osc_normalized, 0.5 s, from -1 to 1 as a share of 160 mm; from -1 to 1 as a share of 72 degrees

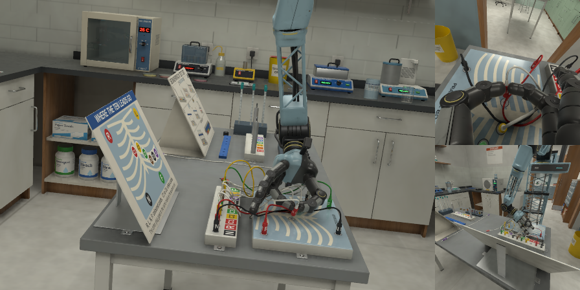R 518 -46 862, 17 85 -50, 98 -12 13, 2, tips 0 -16 159, 30 94 176, 0 10 162, -30 95 176. Camera 909 1137 1298, -15 -96 -24, -99 13 9

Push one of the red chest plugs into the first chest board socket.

[-0.003, -0.024, -0.045, 0.000, 0.000, 0.000, 1.00, 0.000, 0.000, 0.000, 0.000, 0.000, 0.000, 0.000, 0.000, 0.000, 0.000, 0.000, 0.000]
